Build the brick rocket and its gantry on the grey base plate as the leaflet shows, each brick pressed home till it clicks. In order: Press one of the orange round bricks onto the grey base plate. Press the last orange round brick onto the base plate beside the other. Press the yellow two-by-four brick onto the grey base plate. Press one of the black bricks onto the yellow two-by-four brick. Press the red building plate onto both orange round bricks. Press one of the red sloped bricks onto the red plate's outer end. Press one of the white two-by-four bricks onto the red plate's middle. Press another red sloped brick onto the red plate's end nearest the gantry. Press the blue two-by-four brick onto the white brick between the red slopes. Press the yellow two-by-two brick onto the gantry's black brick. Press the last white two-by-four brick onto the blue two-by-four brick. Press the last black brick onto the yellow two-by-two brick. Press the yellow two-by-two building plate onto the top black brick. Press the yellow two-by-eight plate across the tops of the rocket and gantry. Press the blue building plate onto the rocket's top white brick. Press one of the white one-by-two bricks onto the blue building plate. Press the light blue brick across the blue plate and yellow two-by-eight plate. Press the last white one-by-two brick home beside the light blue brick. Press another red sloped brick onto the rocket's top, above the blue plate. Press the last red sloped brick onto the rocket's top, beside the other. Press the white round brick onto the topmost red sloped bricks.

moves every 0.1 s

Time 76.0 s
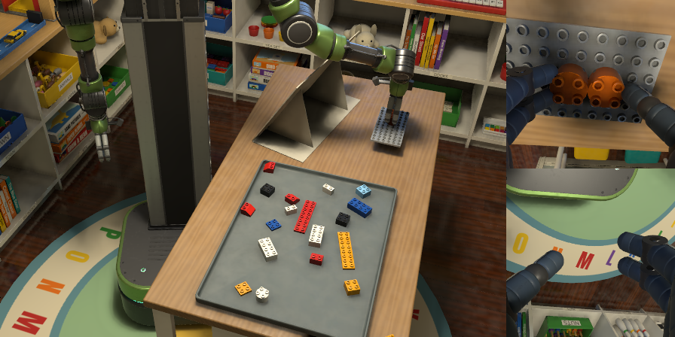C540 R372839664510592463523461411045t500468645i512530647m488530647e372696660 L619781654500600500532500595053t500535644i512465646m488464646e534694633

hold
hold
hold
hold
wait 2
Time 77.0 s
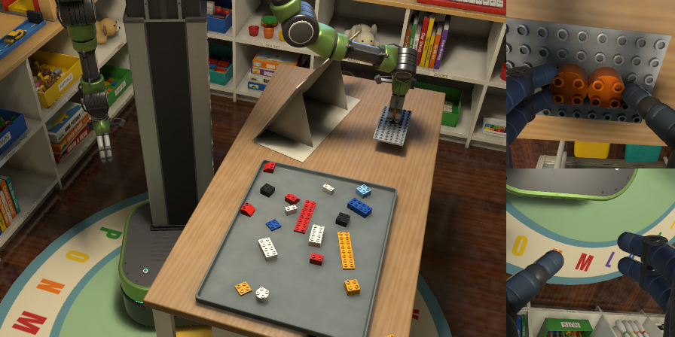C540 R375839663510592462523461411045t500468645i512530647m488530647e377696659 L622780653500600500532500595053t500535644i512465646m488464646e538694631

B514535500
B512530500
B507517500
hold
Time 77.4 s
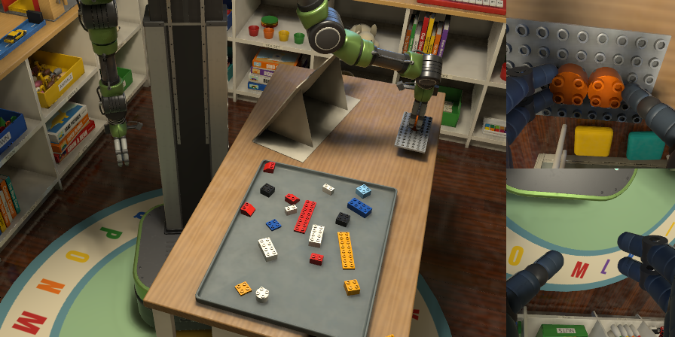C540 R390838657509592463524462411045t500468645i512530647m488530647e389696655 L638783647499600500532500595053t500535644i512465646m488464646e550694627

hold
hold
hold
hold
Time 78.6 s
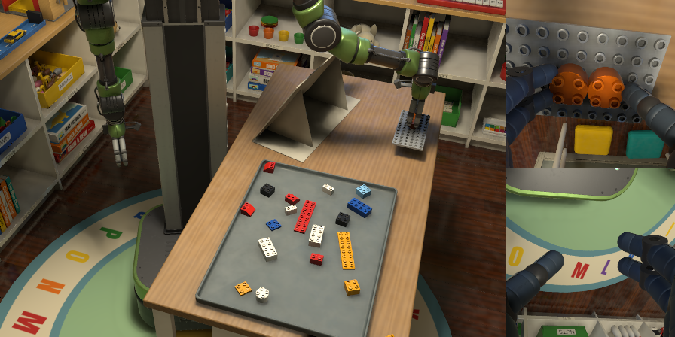C540 R388839658510592463523461411045t500468645i512530647m488530647e389696655 L635781648500600500532500595053t500535644i512465646m488464646e550694627

hold
hold
hold
hold
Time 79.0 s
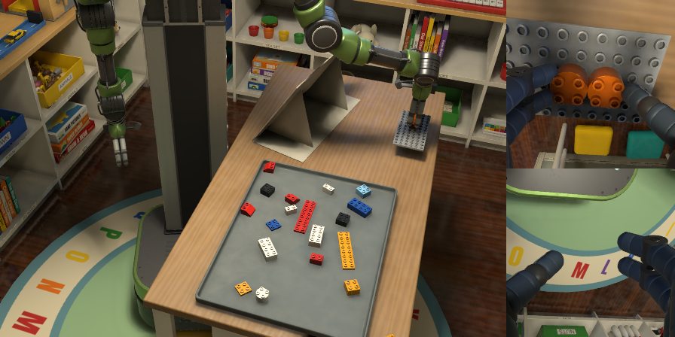C540 R388839658510592463523461411045t500468645i512530647m488530647e389696655 L635781648500600500532500595053t500535645i512465646m488464646e550694627

hold
L496501496500493500500
L493502492500484500500
L488502486499474500500
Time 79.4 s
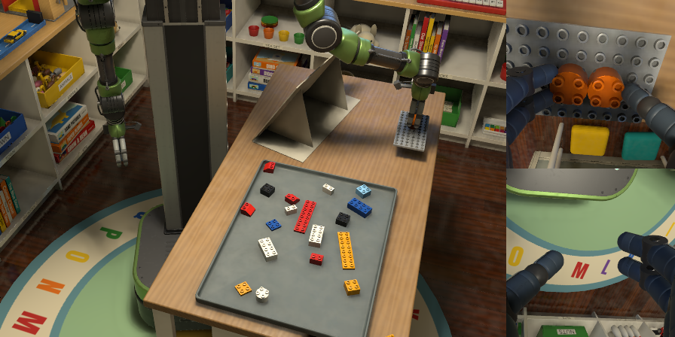C540 R388839658510592463523461411045t500468645i512530647m488530647e389696655 L634781647500600500526500596053t500535645i512465646m488464646e550694627

L484503482499466500500
L481503479499461500500
L480503478499458500500
L479503478499457500500
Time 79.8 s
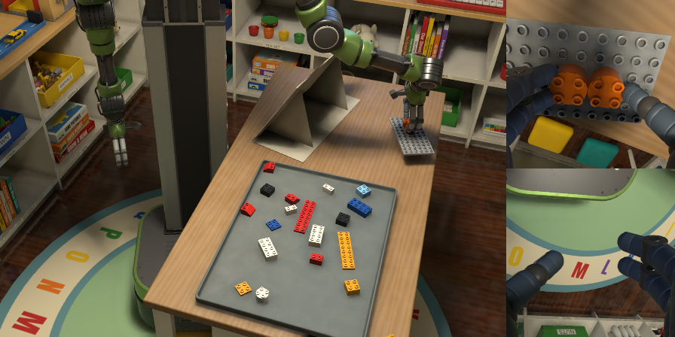C540 R388839658510592463523461411045t500468645i512530647m488530647e389696655 L629782641501600499486501599053t500535645i512465646m488464646e552693625

L479503477499456500500
L479504477499456501500
L479505477499456501500
L479508477499456501500i500525493
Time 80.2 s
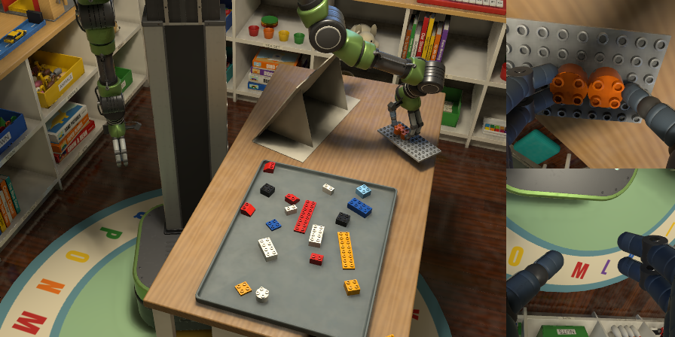C540 R388839658510592463523461411045t500468645i512530647m488530647e389696655 L622783634502600498441502581053t500535645i512465646m488464646e553692623

L480509477499457500500
L482511480499461500500
L484511483499466500500i500524494
L488514487499474500500
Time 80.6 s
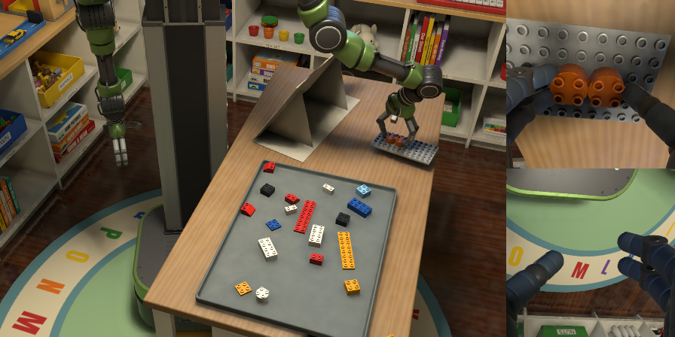C540 R388839658510592463523461411045t500468645i512530647m488530647e389696655 L616787627503600499412503547053t500535645i512466646m488464646e553692623

L491517491500483500500
L495514495500491500500
hold
hold
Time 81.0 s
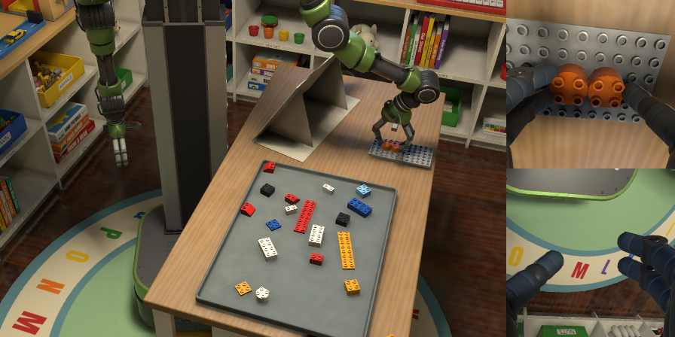C540 R388839658510592463523461411045t500468645i512530647m488530647e389696655 L614791625503600499406503533053t500535645i512466646m488464646e555691623

hold
hold
hold
hold
hold
hold
hold
hold
hold
hold
hold
hold
hold
hold
hold
hold
hold
Lt500471492
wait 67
Li500524493
hold
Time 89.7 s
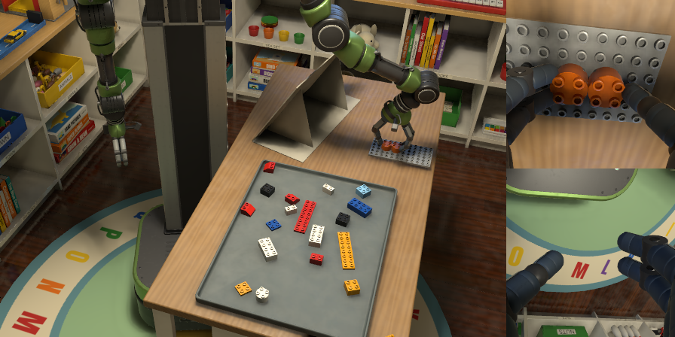C540 R388839658510592463523461411045t500468645i512530647m488530647e389696655 L614791625503600499406503533053t500535645i512466646m488464646e555691623

hold
hold
Li500524494
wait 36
Lm500527493
hold
hold
hold
hold
hold
Lm500527492
hold
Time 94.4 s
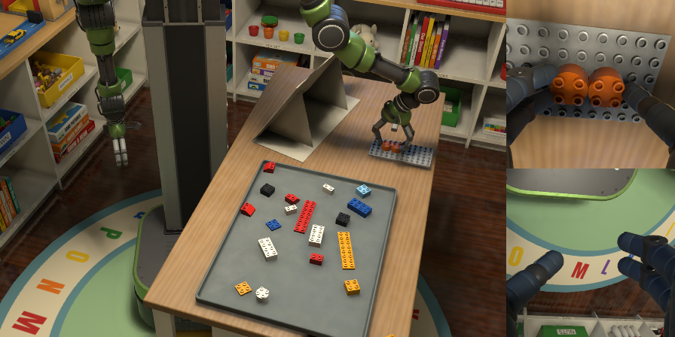C540 R388839658510592463523461411045t500468645i512530647m488530647e389696655 L614791625503600499406503533053t500535645i512466646m488464646e555691623

hold
hold
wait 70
L500496502500503500500
L500492504500506500500
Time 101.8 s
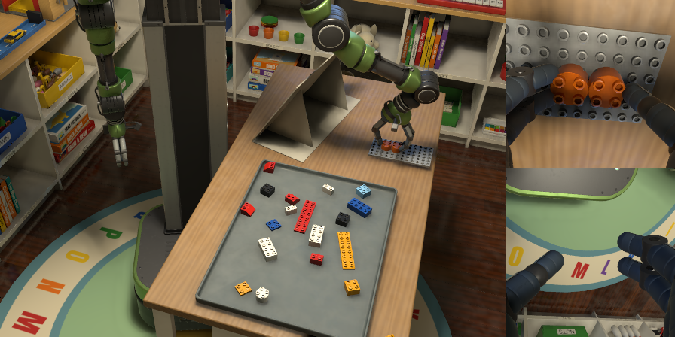C540 R388839658510592463523461411045t500468645i512530647m488530647e389696655 L614791625503600499406503534053t500535645i512466646m488464646e555691623

L501491508500512500500
L501494512500518500500
L501497515500522500500
L502499516500525500500
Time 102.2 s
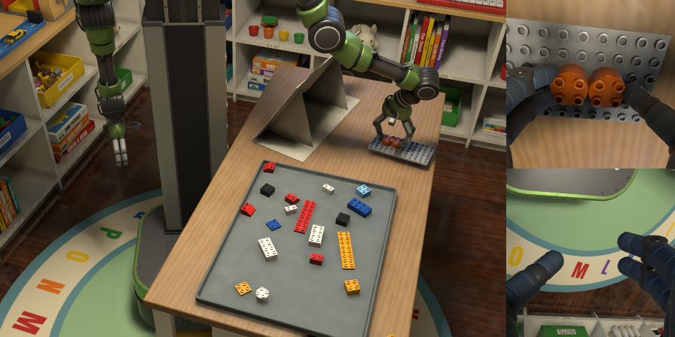C540 R388839658510592463523461411045t500468645i512530647m488530647e389696655 L615788629502600498413503549053t500535645i512466646m488464646e552693624

L502500516501526500500
L502501516501526500500
L502501517501526500500
L501501517501525500500
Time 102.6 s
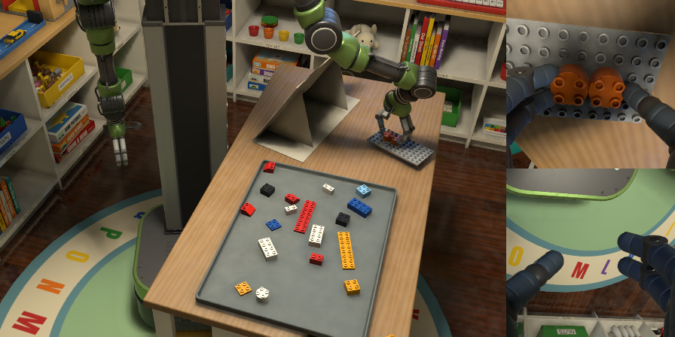C540 R388839658510592463523461411045t500468645i512530647m488530647e389696655 L616788634502600498431503572053t500535645i512466646m488464646e550694624

L502500517501525500500
L501501517501526500500
L502501517501526500500
L502501517501526500500
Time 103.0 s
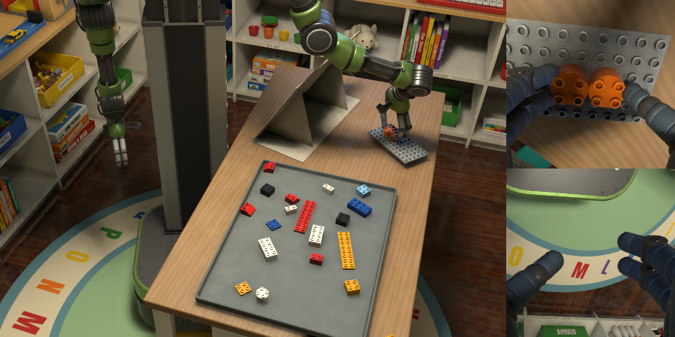C540 R388839658510592463523461411045t500468645i512530647m488530647e389696655 L616788640501600498454502589053t500535645i512466646m488464646e547695625

L502501516501526500500
L501501516501526500500
L502500516501525499500
L502500517501525499500
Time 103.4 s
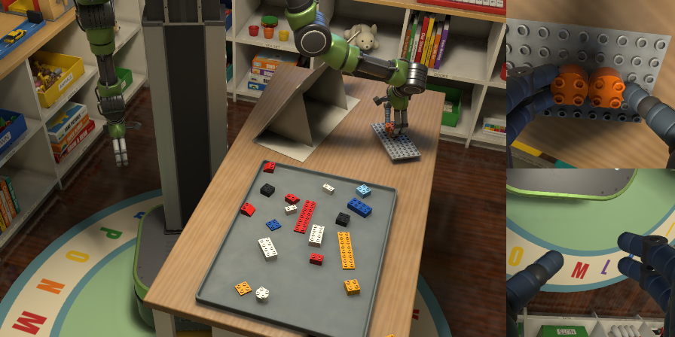C540 R388839658510592463523461411045t500468645i512530647m488530647e389696655 L617788645500600498481502598053t500535645i512466646m488464646e543697626

L501501517501525500500
L502501517501526500500
L501501516501525500500
L502501515500525499500
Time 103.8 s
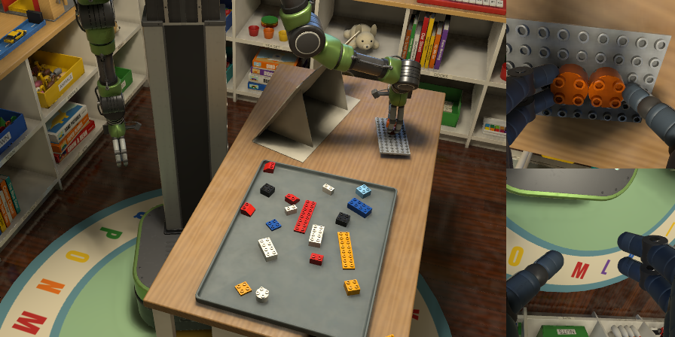C540 R388839658510592463523461411045t500468645i512530647m488530647e389696655 L618789650499600499510501600053t500535645i512466646m488464646e539699627

L501502514500522500500
L501504512500518500500
L501508508501512500500
L500512504
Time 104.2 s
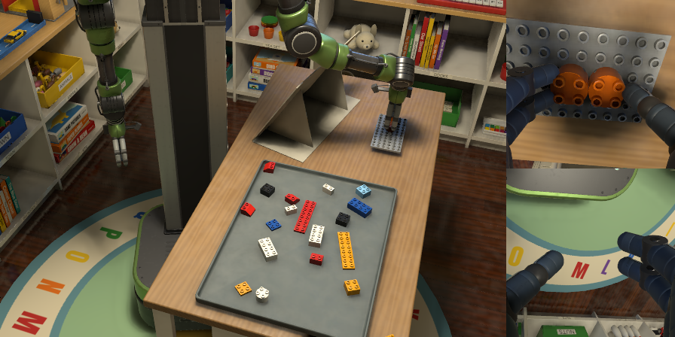C540 R388839658510592463523461411045t500468645i512530647m488530647e389696655 L619790655498600499531501595053t500535645i512466646m488464646e536699628

L500511501
L500508500500501499500
L500506500
hold
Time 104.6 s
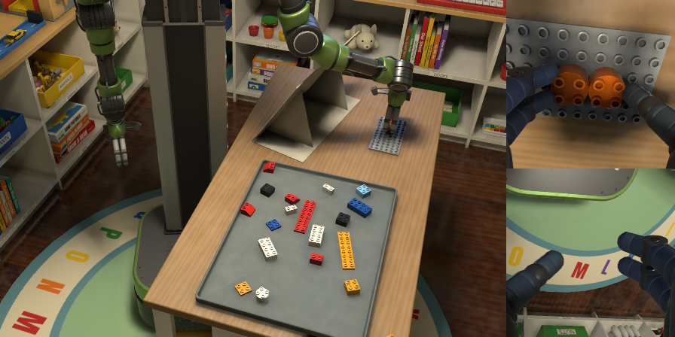C540 R388839658510592463523461411045t500468645i512530647m488530647e389696655 L619793655499600500533501594053t500535645i512466646m488464646e537699629

L499503499
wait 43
L499501499t500478495i500518496m500520495
Lt500492499i500506499m500507499
Lt500501500i500499500m500499500
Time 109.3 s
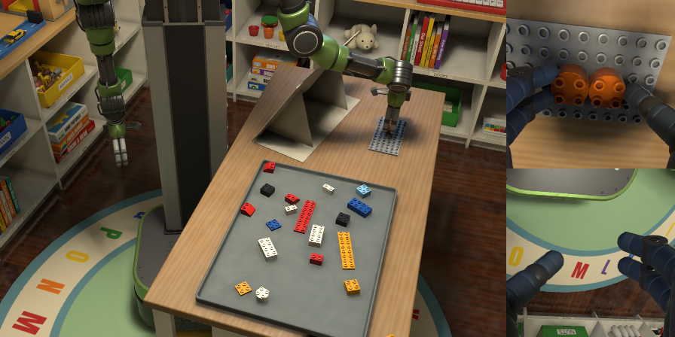C540 R388839658510592463523461411045t500468645i512530647m488530647e389696655 L619793655499600500533500594056t500537645i512465646m488463646e537699629

Lt500502500i500498500m500498500
Lt500503500i500497500m500497500
Lt500503500i500496500m500496500
L500501500t500507500i500491500m500492500
Lm500495500
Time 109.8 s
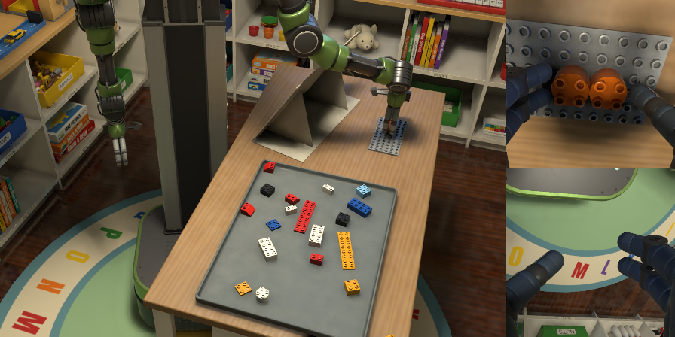C540 R388839658510592463523461411045t500468645i512530647m488530647e389696655 L619793655499600500533501594068t500543645i512459646m488457646e537699629

hold
Lm500499501
L499499500
L499490498500499500500i500500501
L499480496500497500500
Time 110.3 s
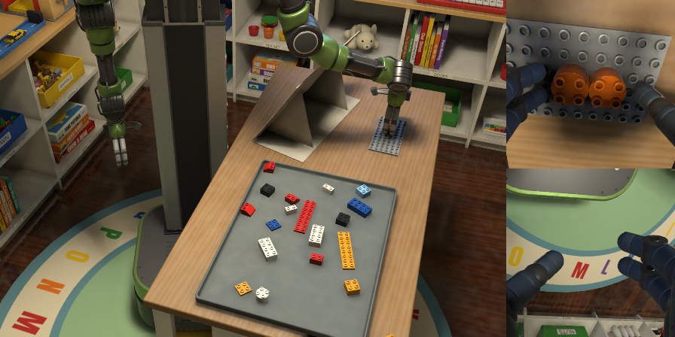C540 R388839658510592463523461411045t500468645i512530647m488530647e389696655 L619792655499600499533501594073t500546645i512455646m488455647e537699629

L498477487500492500500
L497480477500485500500t500495501i500504500m500504500
L495485463500476500500t500487501i500512500m500512500
L494487452500469500500
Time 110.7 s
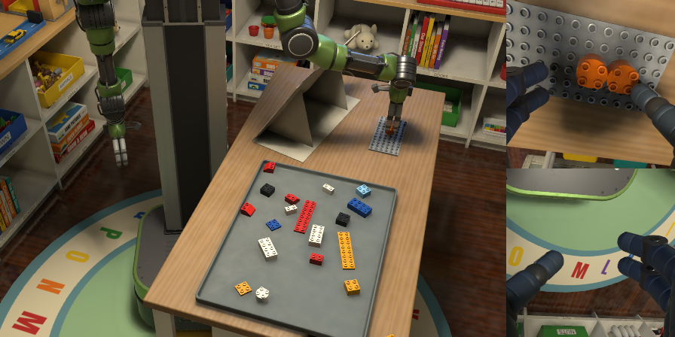C540 R388839658510592463523461411045t500468645i512530647m488530647e389696655 L618785649500600499519501598064t500541646i512459647m488459647e534700627

L493487445500464500500t500497500i500502500m500502500
L493487441500461501500t500487497i500510498m500510498
L492487440500460501500t500496499i500503499m500503499
L492487439499460501500t500487497i500511498m500511498
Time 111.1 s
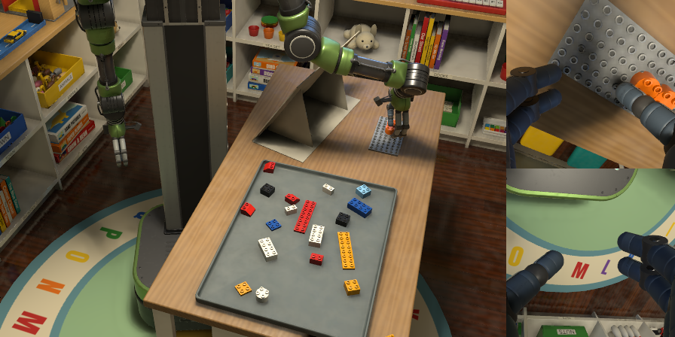C540 R388839658510592463523461411045t500468645i512530647m488530647e389696655 L615781631500600500478501598042t500528644i512469646m488469646e538699622

L492487438499460500500t500504501i500500501m500500501
L491486438497461498500
L491486439493463493500
L490487441489465488500
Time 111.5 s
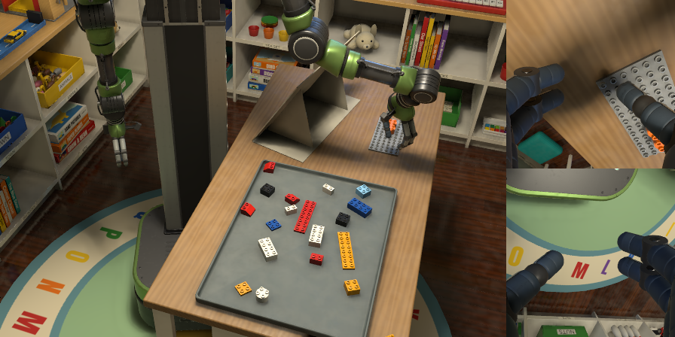C540 R388839658510592463523461411045t500468645i512530647m488530647e389696655 L613776611504600498439505579044t500531645i512470647m488470647e540698617

L489488443487465485500
L489488446487464485500
L490489449488461489500
L492489451489459493500
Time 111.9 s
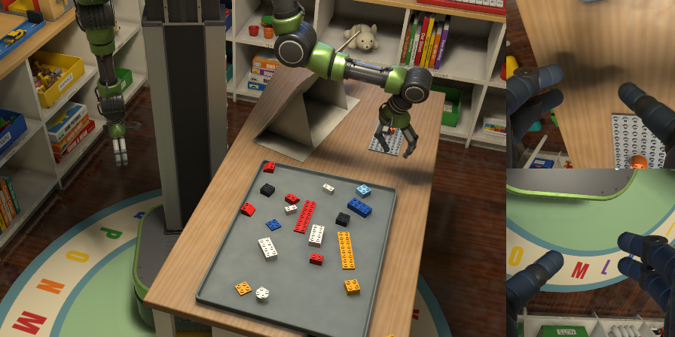C540 R388839658510592463523461411045t500468645i512530647m488530647e389696655 L609772593523597490416525548046t500532645i512470647m488470647e531700617

L494490451491458499500
L494490450493458505500
L495489448495459511500
L495488446497461517500
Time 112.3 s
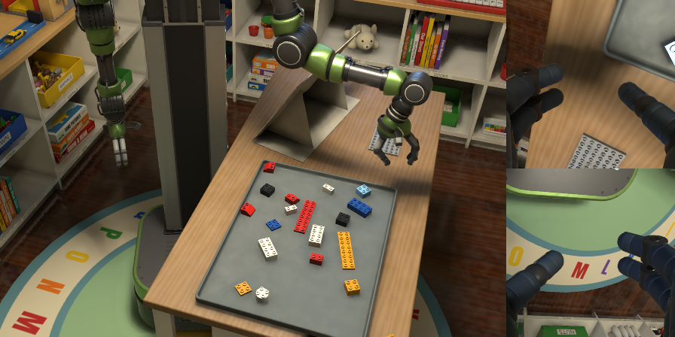C540 R388839658510592463523461411045t500468645i512530647m488530647e389696655 L607769577525597495403525503046t500532645i512470647m488470647e532700614

L495487441498465520500
L494486438499467521500
L493486436498466517500
L493485437498464511500
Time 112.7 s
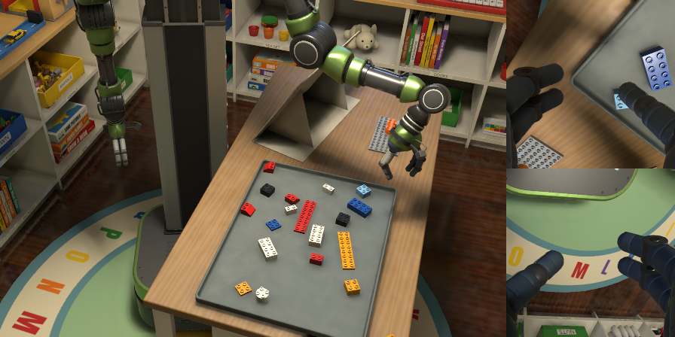C540 R388839658510592463523461411045t500468645i512530647m488530647e389696655 L605765559505600500406505466046t500532645i512470647m488470647e544694605

L492486439498463505500
L492486443499464502500
L493489452499468501500
L495491461498474500500
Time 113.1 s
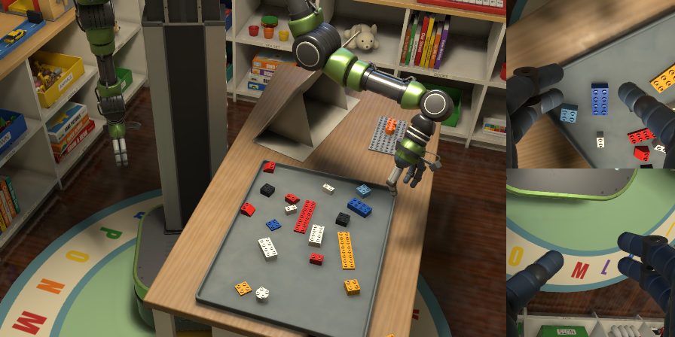C540 R388839658510592463523461411045t500468645i512530647m488530647e389696655 L602760540500600501426501433046t500532645i512470647m488470647e544693600

L496495475498483500500
hold
hold
hold
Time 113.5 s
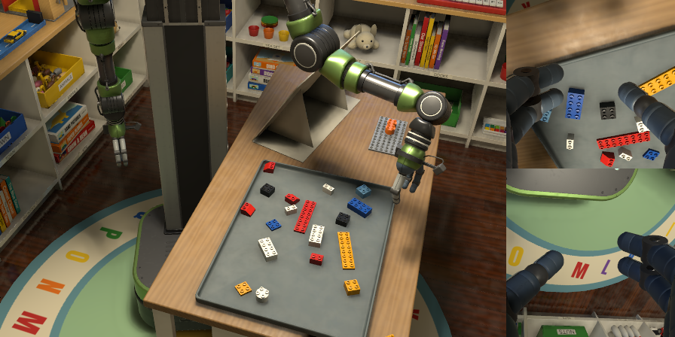C540 R388839658510592463523461411045t500468645i512530647m488530647e389696655 L601759534500600500437500422046t500532645i512470647m488470647e543693599

hold
hold
B503499500
B512495500
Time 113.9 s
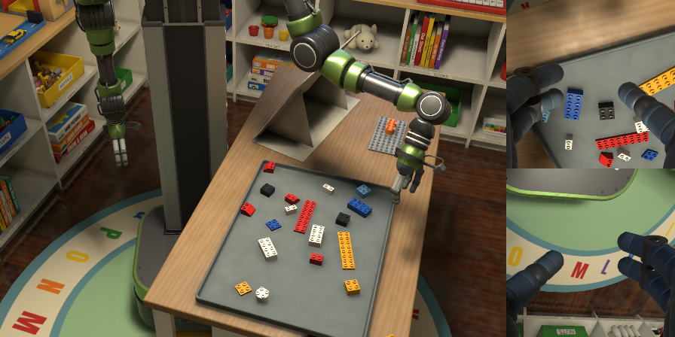C540 R388839657510592462523461411045t500468645i512530647m488530647e389696654 L601759533500600499437500422046t500532645i512470647m488470647e543693598

B525490500
B537485500
B546482500
B552480500
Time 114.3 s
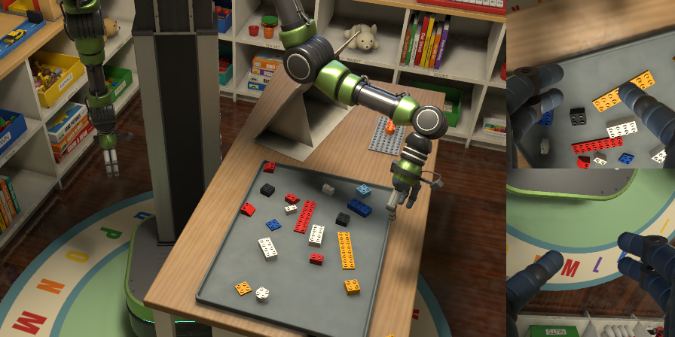C540 R382839640510592463523461411045t500468645i512530647m488530647e383696639 L594759516500600500437500422046t500532645i512470647m488470647e538693583

B555479500
B554479500
B548481500
B540484499
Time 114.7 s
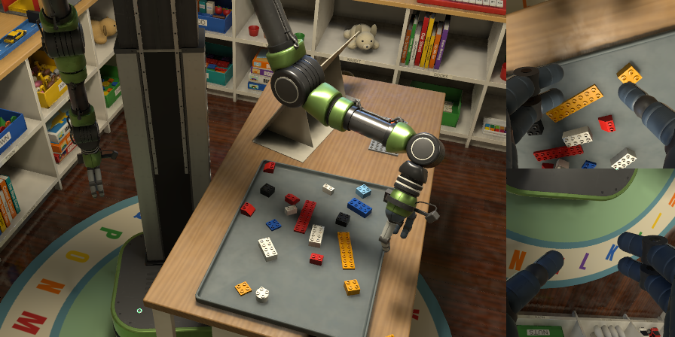C540 R374839616510592463523462411045t500468645i512530647m488530647e376696616 L587759492500600500437500422046t500532645i512470647m488470647e530693560

B530488499
B517493500
L501500503
hold
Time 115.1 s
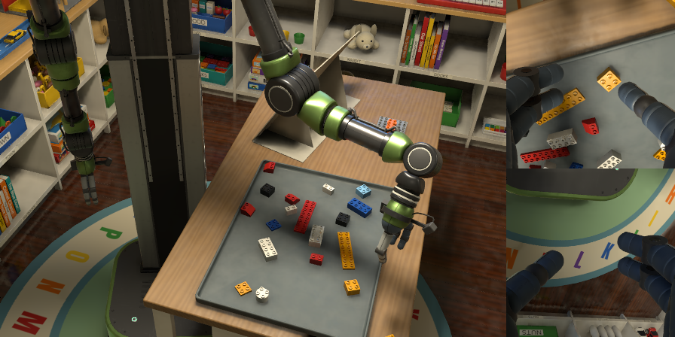C540 R372839610510592463523462411045t500468645i512530647m488530647e373696607 L584759485501600500437500422046t500532645i512470647m488470647e527693551

hold
hold
hold
hold
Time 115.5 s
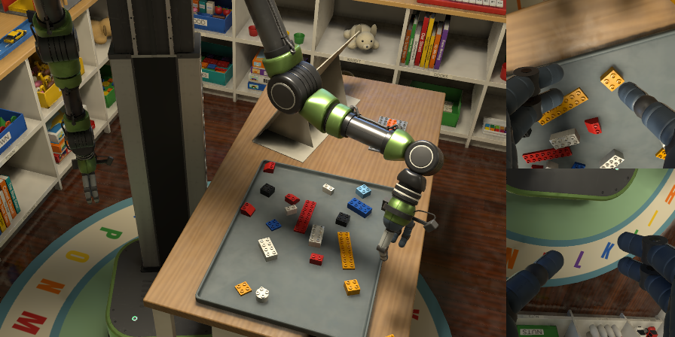C540 R372839611510592463523461411045t500468645i512530647m488530647e373696607 L585759486500600500437500422046t500532645i512470647m488470647e527693551

hold
hold
hold
hold
